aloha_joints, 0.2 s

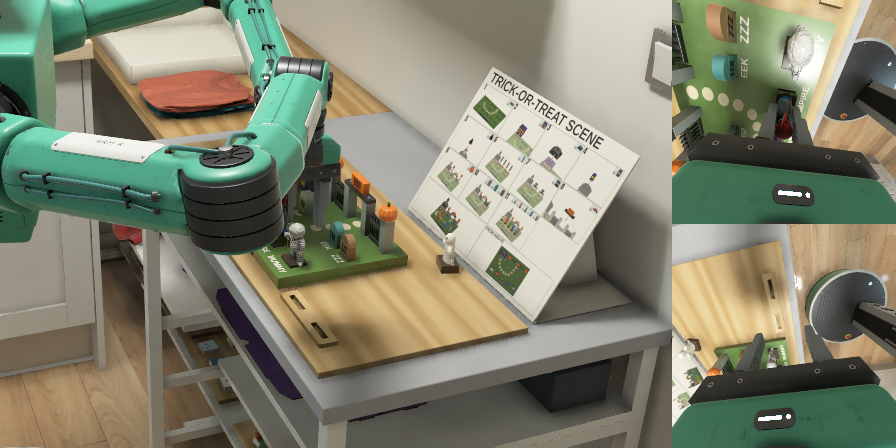R joints 100 42 -93 117 -82 90 -31, 498 -154 982, 0 0 -100, -97 -26 0, 60. L joints 99 27 -108 111 93 -75 8, 501 65 881, 0 0 -100, -96 -27 0, 21. Torso joints 578. Base. Camera 294 -1576 1709, 16 88 -45, 99 -16 5
[1.731, 0.474, -1.882, 1.944, 1.618, -1.301, 0.140, 0.19, 1.748, 0.739, -1.629, 2.042, -1.433, 1.562, -0.534, 0.54, 0.578, 0.000, 0.000, 0.000]

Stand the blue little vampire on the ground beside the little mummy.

[1.723, 0.473, -1.886, 1.942, 1.608, -1.296, 0.142, 0.00, 1.748, 0.739, -1.629, 2.042, -1.433, 1.562, -0.534, 0.54, 0.578, 0.000, 0.000, 0.000]
